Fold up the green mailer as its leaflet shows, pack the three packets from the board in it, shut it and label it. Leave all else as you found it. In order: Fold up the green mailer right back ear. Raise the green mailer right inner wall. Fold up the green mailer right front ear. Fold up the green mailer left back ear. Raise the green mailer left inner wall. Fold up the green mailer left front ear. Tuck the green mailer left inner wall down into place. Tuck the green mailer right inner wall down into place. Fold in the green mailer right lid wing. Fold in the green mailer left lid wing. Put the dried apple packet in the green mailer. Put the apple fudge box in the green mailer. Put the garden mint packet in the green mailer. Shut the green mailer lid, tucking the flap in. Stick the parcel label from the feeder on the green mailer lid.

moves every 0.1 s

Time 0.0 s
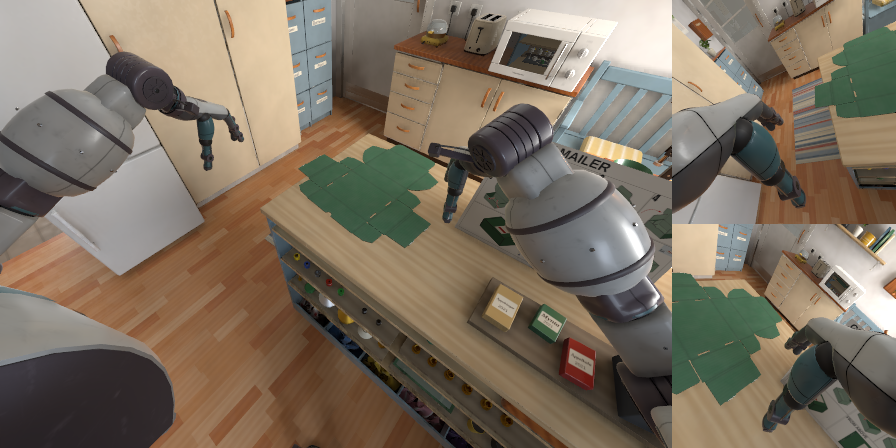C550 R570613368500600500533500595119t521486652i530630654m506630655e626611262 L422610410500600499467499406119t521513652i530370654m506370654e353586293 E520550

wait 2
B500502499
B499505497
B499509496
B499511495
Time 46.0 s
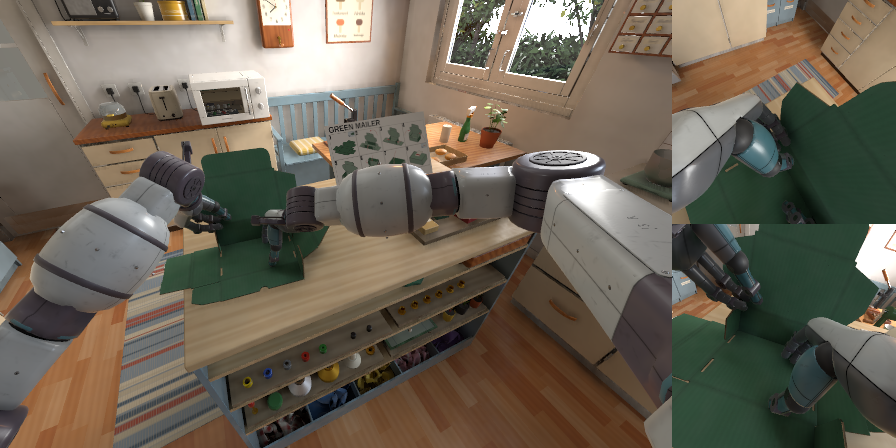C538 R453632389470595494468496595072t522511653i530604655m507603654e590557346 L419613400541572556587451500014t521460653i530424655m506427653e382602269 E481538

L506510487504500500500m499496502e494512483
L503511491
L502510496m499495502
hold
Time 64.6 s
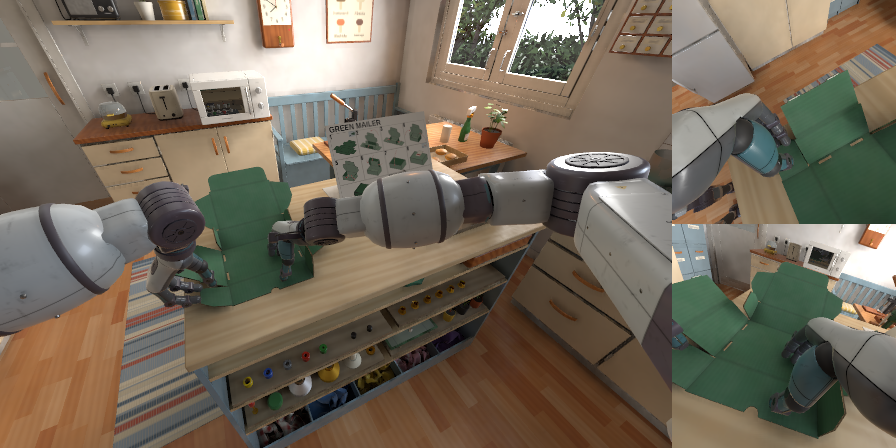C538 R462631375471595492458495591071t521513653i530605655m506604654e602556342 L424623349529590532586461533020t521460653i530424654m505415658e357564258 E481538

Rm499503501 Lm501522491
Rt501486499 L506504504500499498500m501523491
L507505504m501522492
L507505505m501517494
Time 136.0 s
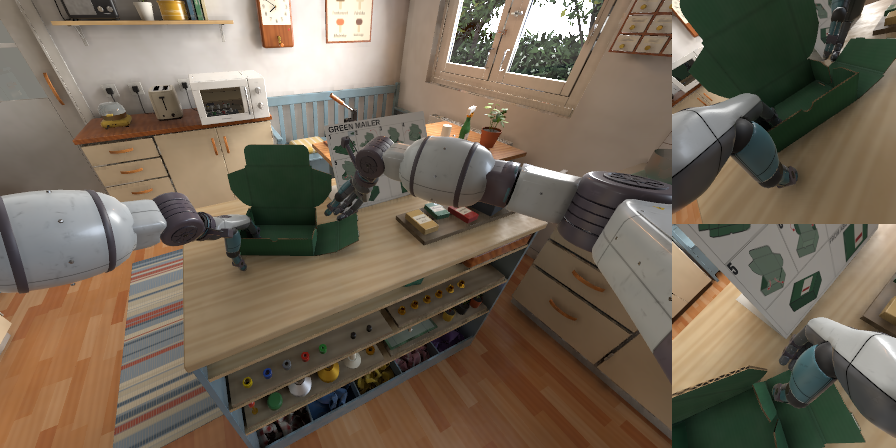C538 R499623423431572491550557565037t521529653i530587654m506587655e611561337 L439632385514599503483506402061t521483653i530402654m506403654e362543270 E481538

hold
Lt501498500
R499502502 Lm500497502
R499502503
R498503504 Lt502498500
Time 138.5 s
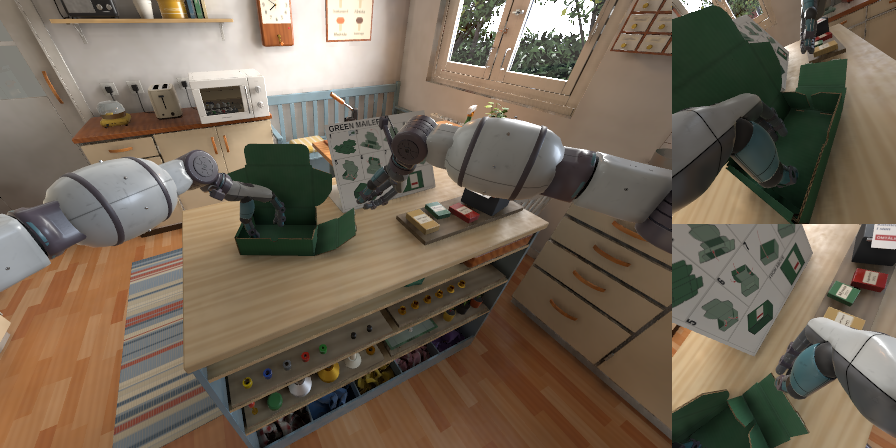C538 R522608416431572506563556554001t521544653i530565655m506566655e632553324 L449625404514599493430505429060t522482653i530402654m506401654e381560287 E481538

Rt500504500 L499530499501500500500e503515499
Rt500505500 L501522499
Rt500505500 L501516498500499500500
Rt500501500i500499500 L501512493500495500500
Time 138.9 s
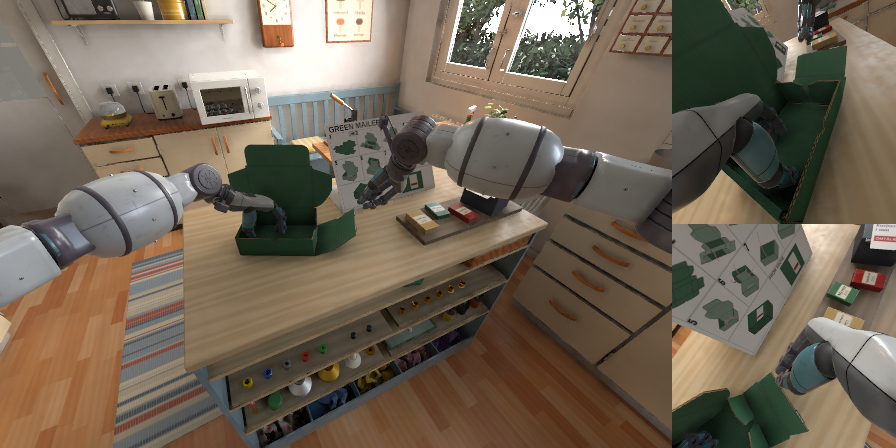C538 R522607416431572506563556554000t521548653i530565655m506565655e631553325 L449631404514599494430505429060t521482653i530402654m506401654e382564287 E481538

Rt501510496i500492497m500496498 L501512488500491500500
Rt503523491i499484493m500492496 L501511486501488499500
Rt504532485i499478489m501490494 L502511484500488498500t506505501
Rt504524490i499483492m501494497 L501510483500488498500t507506501
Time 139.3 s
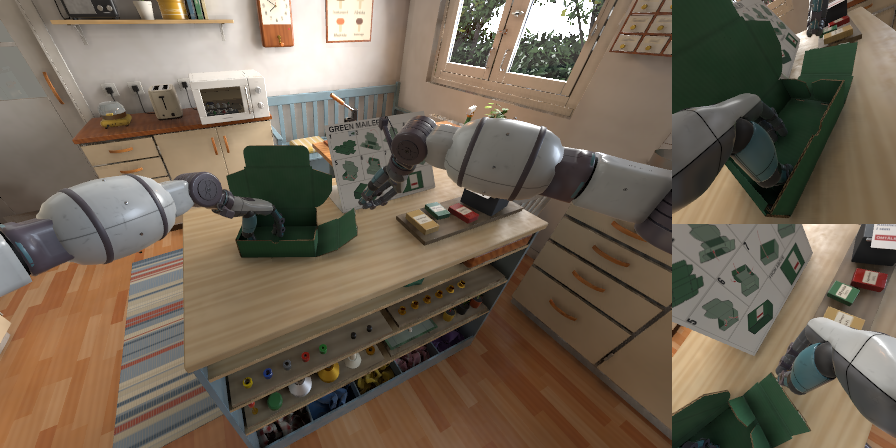C538 R522608416431572506563556554000t520553652i529564654m506560652e631553325 L450632399513599496442504419054t517476652i530402654m506401654e376560283 E481538

Rt503515494i500489495m500498499 L503510483500488498500t508509502e483490485
Rt502507496i501493497m499500500 L502510483501488498500t509511502e485489488
Rt501500499i502498499m499502501 L502510483500488498500t509512502
Rt500497500i501500500m500503501 L502511483500488498500t509513502
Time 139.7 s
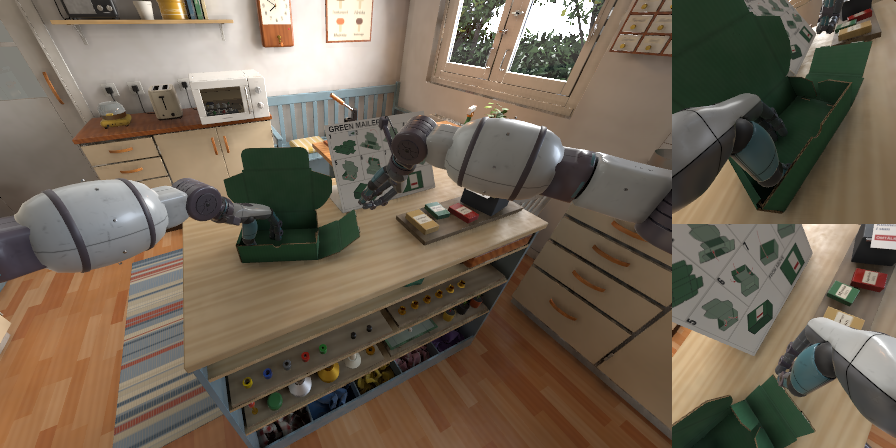C538 R522608416431572506563556554000t521551652i530564654m505562653e631553325 L450631394514599498456505410055t520477652i530402654m506401654e371554279 E481538

L502512485500489498500t508514502
L502515489t508515502
Rt501508497i500494498m500497499 L501518494500497499500t507515501
Rt503522491i499485494m501493497 Lt506515501
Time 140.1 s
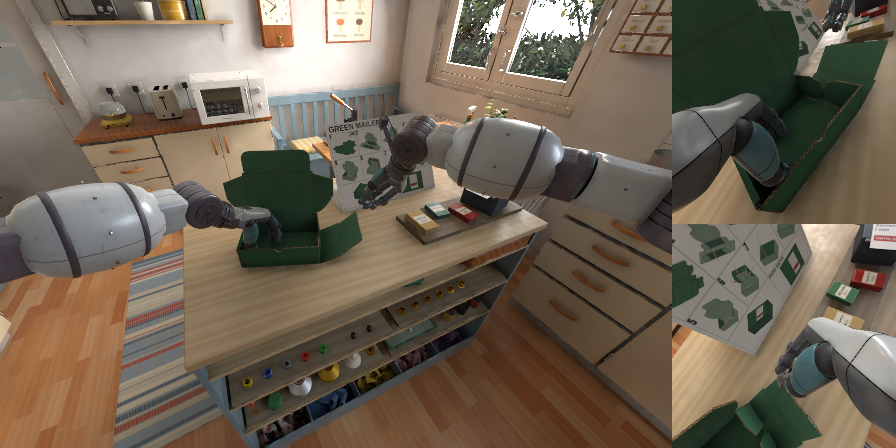C538 R522607416431572506563556554000t520551651i531563654m506562653e631553325 L450631392514599499463504407058t523479653i530402654m506401654e369552277 E481538

Rt505531485i499479490m501490495 Lt505515500
Rt503522490i499485493m501493497 L500519497
Rt503514494i501490495m500496498 Lt504516500
Rt502507497i502495498m500499499
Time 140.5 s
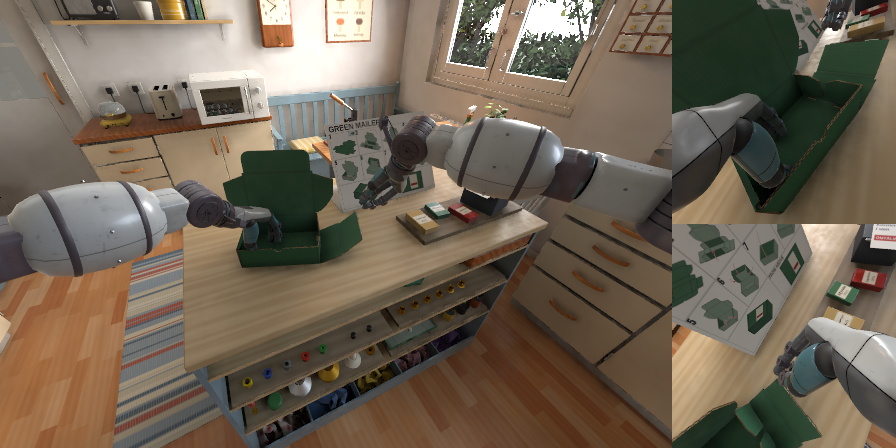C538 R522608416431572506563556554000t520554650i533562653m506562653e631553325 L450632392514599498463503407059t523480653i530402654m506401654e369551278 E481538

Rt500499499i498501500m499501500 Lt504516501
R499500501t500494501i499504501m499502501
Rt500495501i500503501 Lt503516501
Ri500502501 Lt503517501
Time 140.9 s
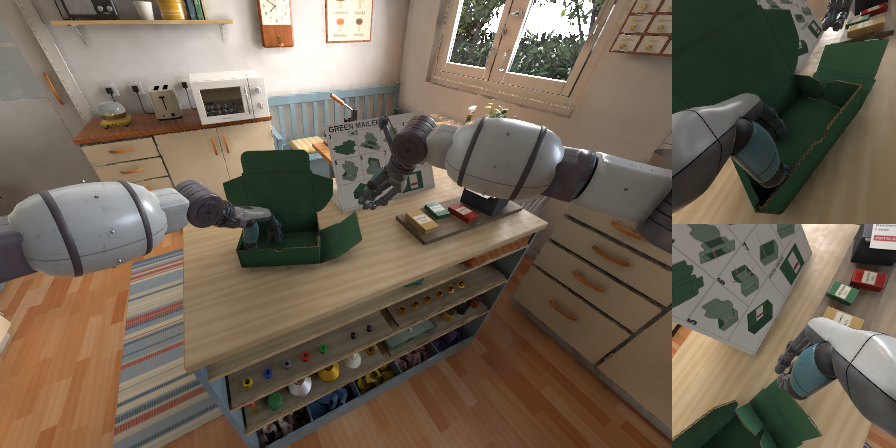C538 R522607416431572506563556554000t520549651i532566655m505563654e631553325 L450632392514599498463503407059t523480653i530402654m506401654e369551278 E481538

R500500502t501507498i499494498m501498499
Rt500493502i499500501m501501501 Lt503518501
R499501501t500495502i499501501
R497502486499501498500t500496502 L499517496
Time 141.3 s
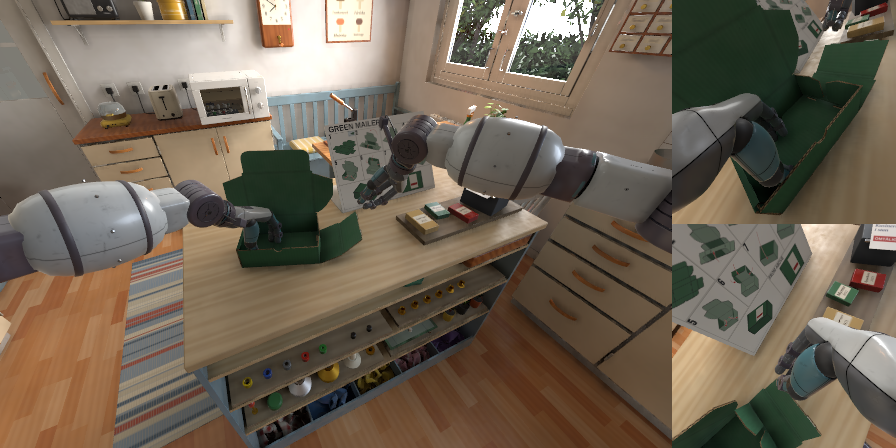C538 R522607416431572506563556554000t520545652i531566656m506564655e631553325 L451631392514599498463503407059t522481653i530402654m506401654e369551278 E481538

R494503464498502494500t501500501m500501500e506494496 L499516496t503519500
R493503449497502491500t501502501e506492496 L498515496
R492502445496502490500t501503500i500499499e503494498 L498513496
R492503445496502490500t501504500e500496500
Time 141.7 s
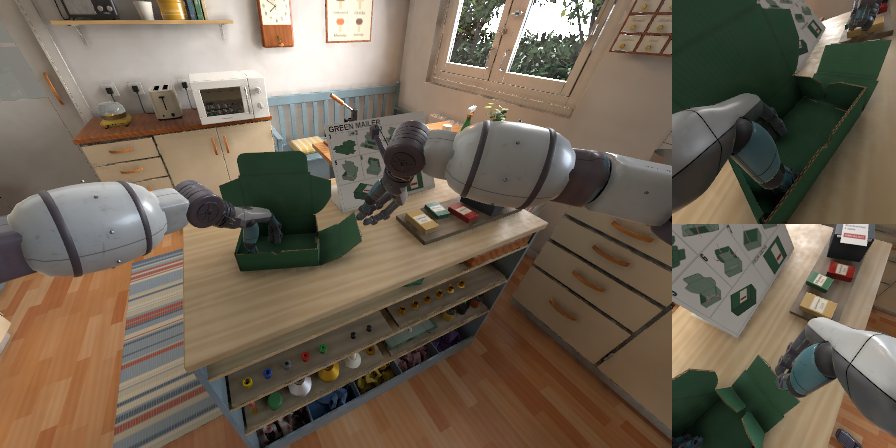C538 R520608395440580505571550550000t521547653i531565655m506565655e634551323 L451632391514599498463503407069t525491654i530402654m506402654e369551278 E481538

R491504446496502490500t500504500e497497503 Lt499513499
R491511450496501491500t500503500e494500505 Lt498488499i499509499m500504499
R490521456496501491500t501510497i499492497m500496498 Lt499470497i499518497m500509498
R489532472497501494500t503523491i498483493m501491496 Lt500458493i499523495m500512497
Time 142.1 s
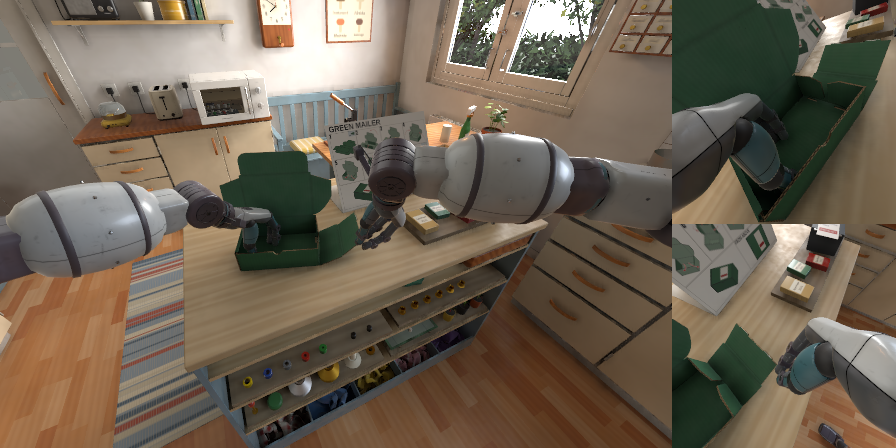C538 R517613376450586504578543546000t521551653i530564654m506563654e632551325 L450632391514599497463503407050t524482653i529415653m506409653e369551278 E481538

R489542490t505532484i498477489m501489494 Lt497493500i500491501m500495501
R491542506t504524489i499483492m501493496 Lt496512501
R493534514t503516493i500488495m500497498e488510507 Lt496524503i501483503m500487504
R495521520t502508496i500493497m499499499 Lt496524503m500490503
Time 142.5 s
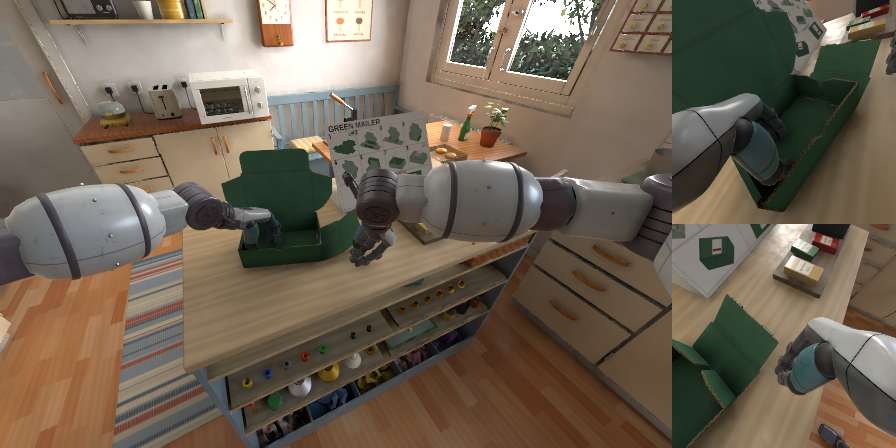C538 R514628377451587503578543546000t520553652i531563654m506561653e627557327 L451632391515599500463505407047t523470651i530402655m506403654e368552276 E481538

R496509525t501501499i500498500m499501501 Lt496525502m500492502
R497503527t500497500i500501500m499503501 L498511497t496524502
R498501529 Lt497525501
R498501529500500500500 Lt497522500m500502500
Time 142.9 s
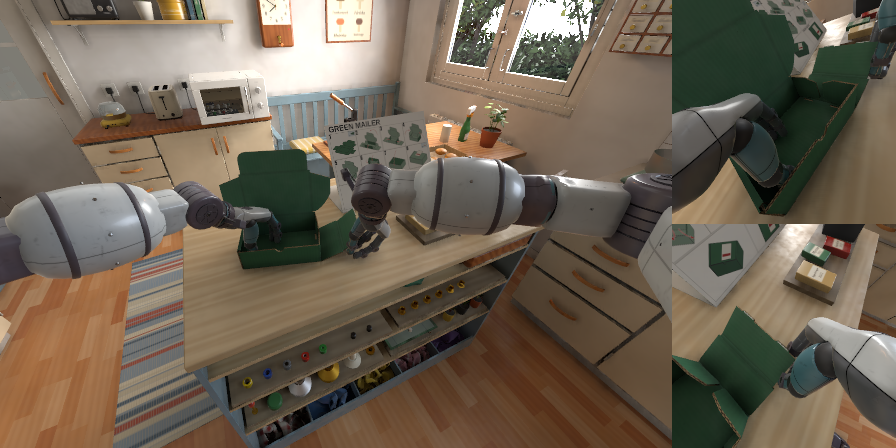C538 R513629388451587503578543546000t519548652i531564654m505564654e623558330 L451631391514599499463505407062t520482653i530402655m506397655e368552277 E481538

R497501530t501502499i500499500m501500500e489498508 Lt498519500m500504500
R496501528t503516494i499490496m501495498 Lm500504499
R494500525t505529487i498481491m501490495
R494501523t506531486i498480490m501489495 Lt501509500
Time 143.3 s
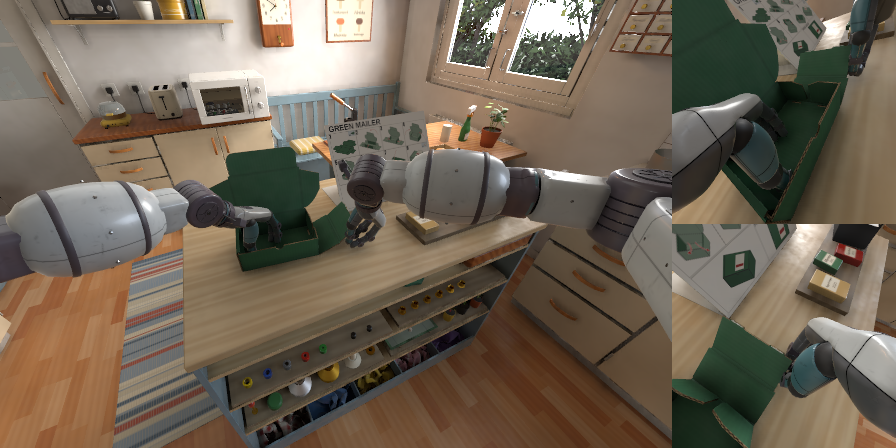C538 R512629397451587502578543546000t518552650i529562653m506562653e619558333 L451631391514599498463503407069t519491654i530402655m506401654e369551277 E481538

R495501522t505523490i501485493m501493496 Lt501506500
R506501515t506516494i504490496m501496498 Lt502503500
R521500506t503507497i501495498m500498499 Lt503500500
R534498508t502499500i497504502m499500500e522493487 Lt503498500
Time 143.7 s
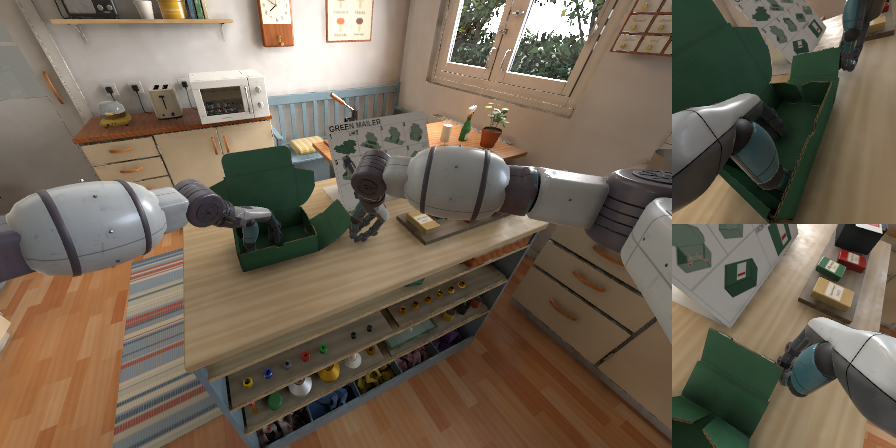C538 R516629403451587503578542546000t518554650i532560653m505563654e619558333 L451631391514599497463503407070t519492653i530402655m506401654e369551277 E481538

R537496517t502494501i500506502m499501501e520491488 Lt503496500
R527496529501499505500t502492501i500508502m499504501 Lt503495500
R511500534503497511500t501486502i501514502m500511501 Lt504494500
R498502538505496516500t500483501i501519501m501516500 Lt505492500
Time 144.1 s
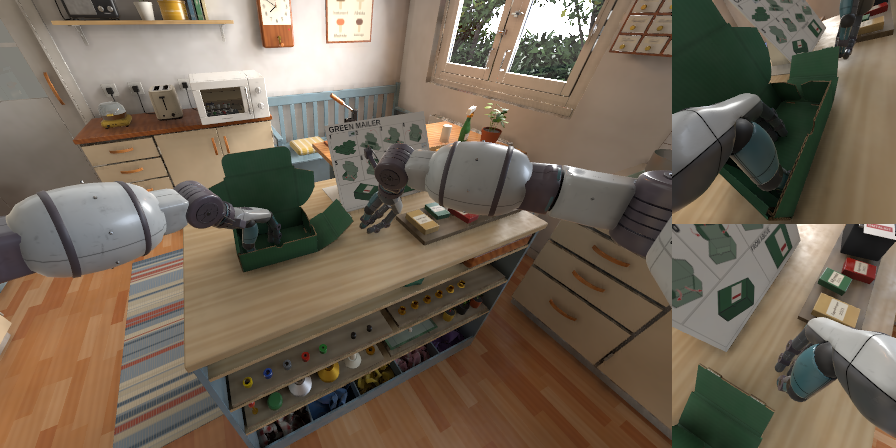C538 R524627414443582503572549549009t520542651i533572656m504571655e625557329 L450632391514599498463503407069t519490653i530402655m506401654e369551277 E481538

R492503539506495518500t500486501i499516500m501516500 Lt505491500m500501500
R492503529505497514500t501492501 Lt505489501
Ri498503499m500504500 Lt505488501
R498501504502500502500i499500500 Lt505487501
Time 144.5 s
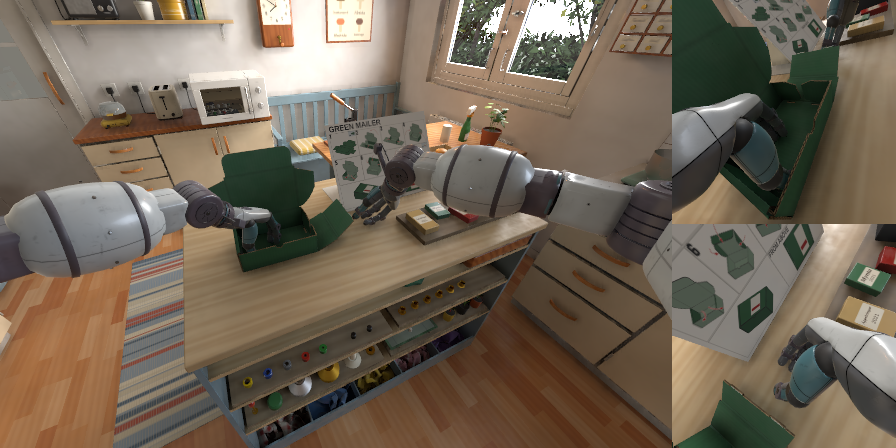C538 R521627423431572505562556554032t520531653i531585655m505584655e626561328 L450632391513599498463503407067t520489653i530402655m506401654e369551277 E481538

Rt501501501i499499500 Lt506485500m499501501
R499502501t501500500m500499500 Lt506485500
R494503498t500503500i500497500m500497500e499497501 L502514501t506484499
R488504493t500503499i500496499m500498499 L502515501t505484499
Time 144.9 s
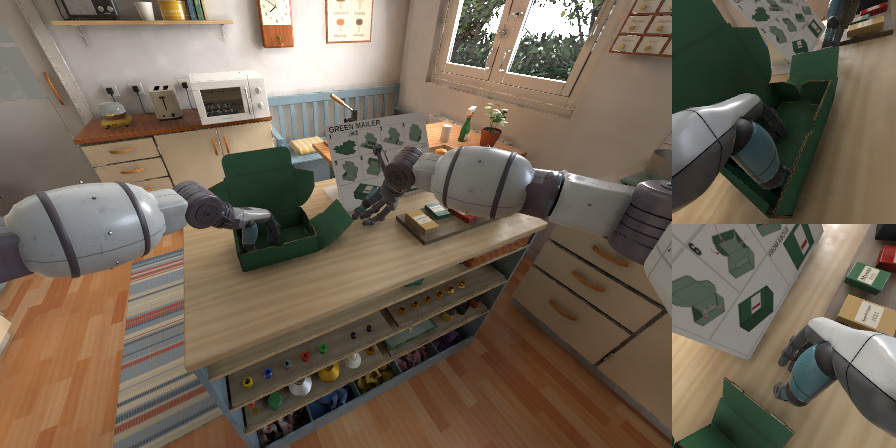C538 R521627423431572505562556555030t521532653i530583655m505582655e626560328 L450632391514599498463503407064t521487653i530402655m505402655e369551277 E481538

R485502492499501500500i499497499 L501516501t505484499
R486500495498501499500t501500500i499500499m500501500 L501516501t505485499
R487497499t500495501i500505500m500505501 Lt504484499
R486497499498500499500i500506501m500505501
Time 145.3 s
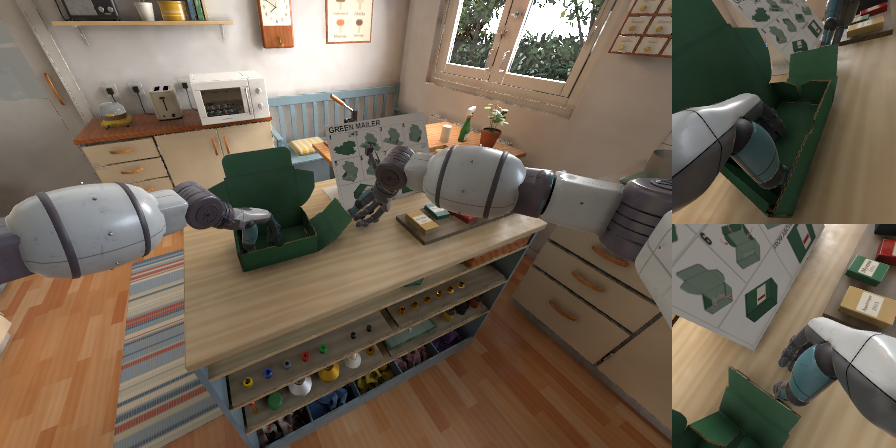C538 R515626420431572505563556553029t521533653i530582654m505583654e624560330 L450632391514599498463503407062t522485653i530402655m505402655e369552278 E481538

R482494497497500499500 Lt504484499
R476488495496500499500i500502500 Lt504484499m501500500
R471486493496499498500e482492513
R470487492495499498500 Lt503486499
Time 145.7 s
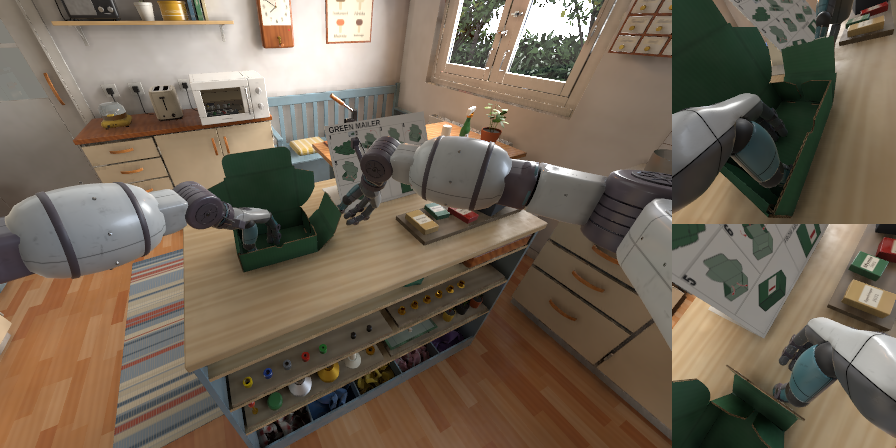C538 R506621417432573502564558551036t521530653i530586655m505586655e618559334 L450632391514599498463503407059t523481653i530402655m506402654e368551277 E481538

R471490493495500498500
R471493493495500498500 Lt501489499
R470496493495500498500t501499500
R470497492495500498500e477495512 Lt500491500
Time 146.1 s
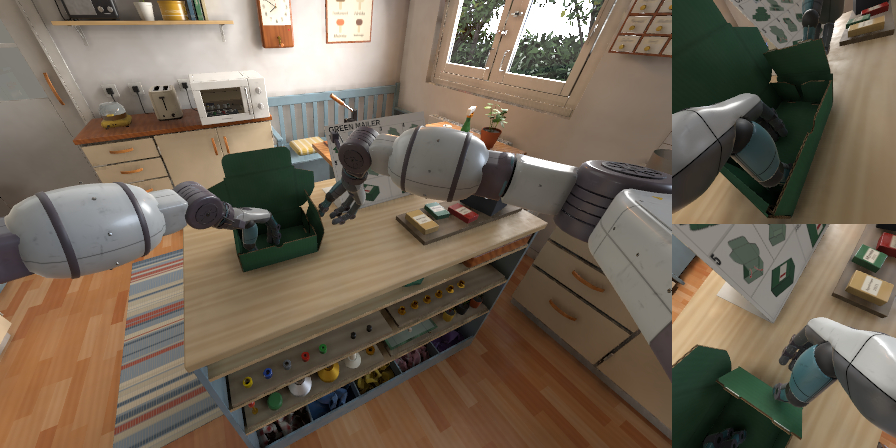C538 R493617412434575497566559547036t521530653i530587655m505586655e609558339 L450632391514599498463503407056t523478653i530402655m506402654e368552277 E481538

R471499492 Lt500492500
R472501492t500498500 Lt500493500
R475504493 Lt500494500
R477505494 Lt499495500m500499501
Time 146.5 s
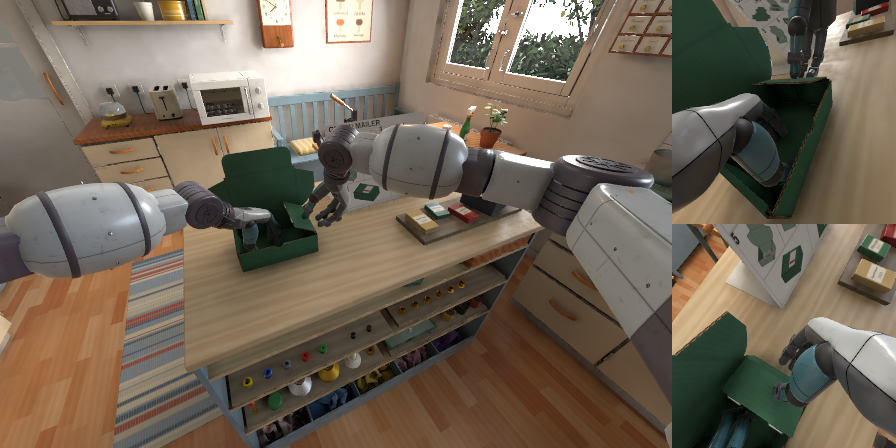C538 R483616408435576496566559546035t522531653i530587655m505586655e601557342 L450632391514599498463503407056t523478653i530402655m506402654e368551277 E481538

R482507496t500496501 Lt499496500
R487508497 Lt499496500m499499501
R493507500499500499500 Lt499497500
Lt499498500
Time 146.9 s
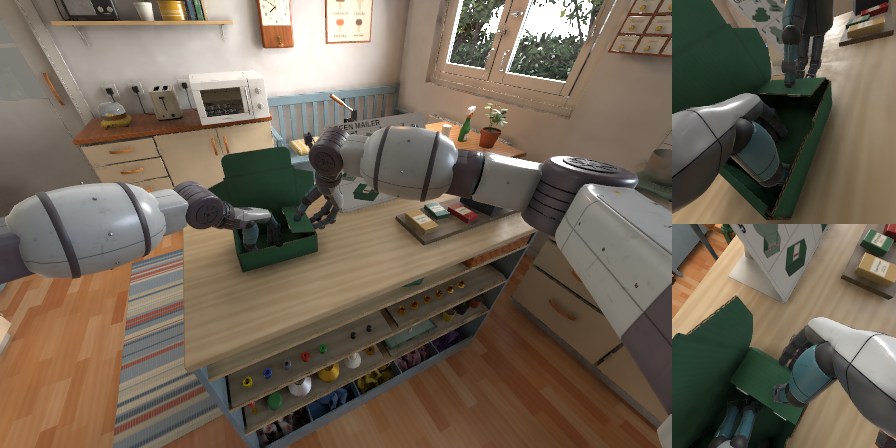C538 R479617406436576495566559546039t522527654i530587655m505588655e598558343 L450632391514599498463503407056t522479653i530402655m505403655e368552277 E481538

Rm501499499 Lt499498500m500498500
R497505501t499500500 Lt499499500
Rt499501500 Lm500497500
Rt499502500m500499500 Lt499500500
R498505500500500500500t500507499i500497500m500498500
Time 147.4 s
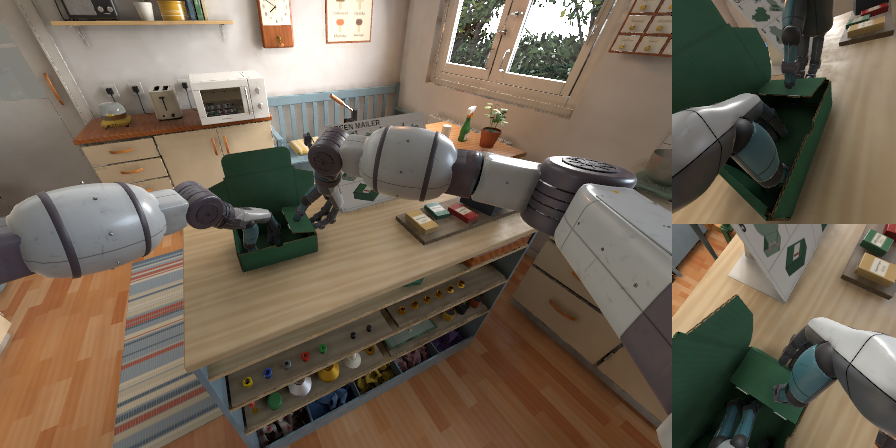C538 R479617406436576495567559546040t522527654i530587655m506588654e597558344 L450632391514599498463503407057t522479653i530402655m505402654e368552278 E481538

R498505498501501499500 Lt499501501m501498501
R498508499503502494500
R496511501505503489500t499501500i500499500m499500500e483493507 Lt499501501
R495512501507504486500t499505499i500496499m500499499 Lt499502501
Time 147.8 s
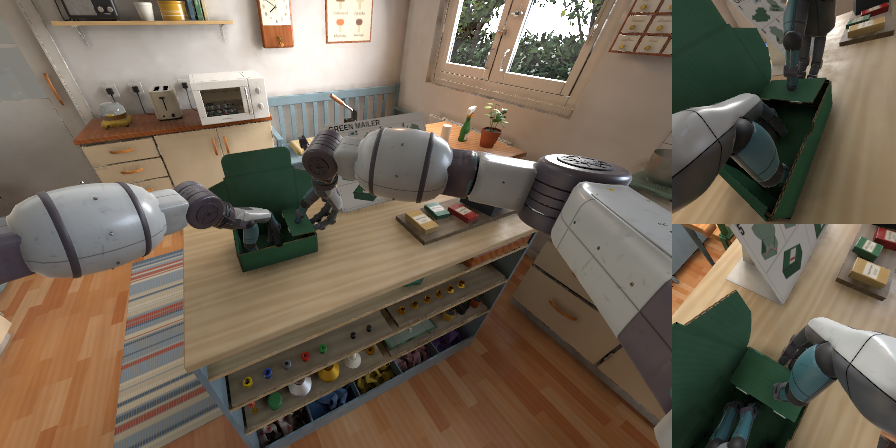C538 R479619405441581500572552546035t522531653i530586655m506587654e595557345 L450632391514599498463503407058t522480653i530402655m506401655e368552278 E481538

R496511500509505485500t500506499
R498511500510506485500m500498500 Lt499503500
R500510501510506486500 Lt499504500
R502509501510506486500i499498500 Lm499499500
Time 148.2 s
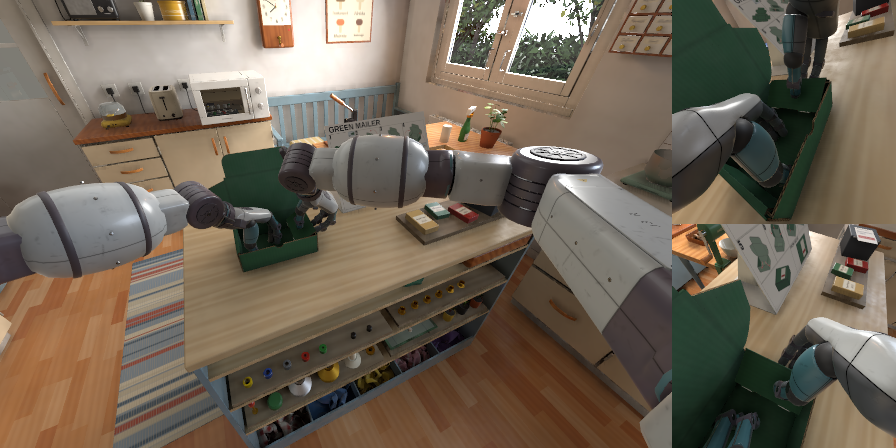C538 R479622405458590515583531546029t522535653i530582654m506586654e586555347 L451632391514599498463503407058t522480653i530402655m506401655e369552278 E481538

R502507502510506486500t500503500m500499500e476494506 Lt498505501
R501505501509506485500t499495501i500503501e472493507
R500503501507506485500t499494501e471495506
R500504502504505489500 Lt499505501m501500500
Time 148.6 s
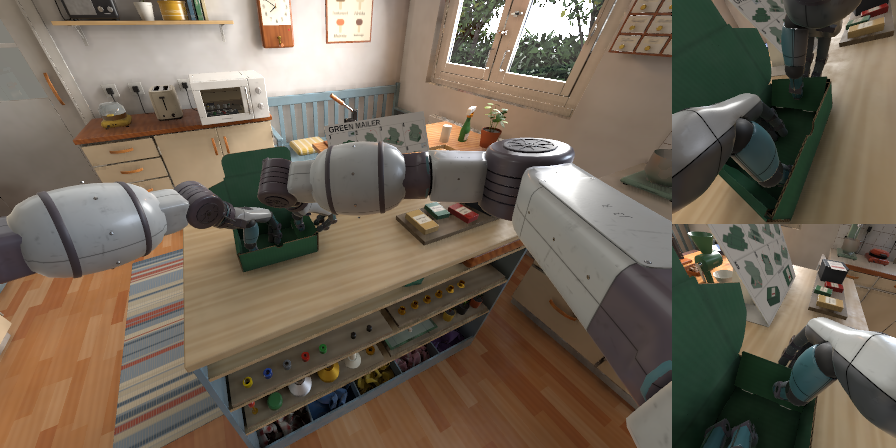C538 R481622405477593530590509542032t522532653i530584655m506585654e576553350 L451631391514599498463503407059t521480653i530402655m505400655e369552278 E481538

Rt499497500 Lt499506501m500501500
Lm500501500
R500502502500500500500 L500502502500500500500t498506500
Rt499501500 Lt498507500m500501500
